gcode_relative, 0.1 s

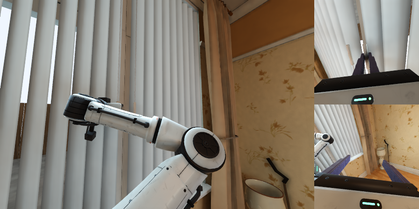R 329 -329 1140, 66 74 -15, 66 -66 -36, 128. L 245 623 1350, 54 84 0, -84 54 0, 16. Camera 119 72 1334, 55 83 9, 83 -55 0

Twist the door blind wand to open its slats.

T2 G91 G1 X-0.1 Y0.2 Z-0.5 A-0.1 B0.0 C4.2 S0.0
